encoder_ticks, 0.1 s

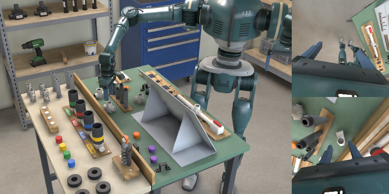R joints 83 74 -109 73 -84 65 88, 422 -550 93, -1 0 -100, 100 0 -1, 50. L joints -35 130 43 118 120 -77 50, 383 242 344, 0 0 -100, 0 -100 0, 110. Torso joints 491. Base. Camera 1798 52 997, -82 -24 -52, -29 96 1
2995,2890,804,2882,1091,2791,3053,50,1655,3529,2542,3388,3408,1175,2619,110,491,0,0,2048

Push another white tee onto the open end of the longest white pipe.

2982,2884,802,2876,1093,2774,3051,50,1655,3529,2542,3388,3408,1175,2620,110,491,0,0,2048
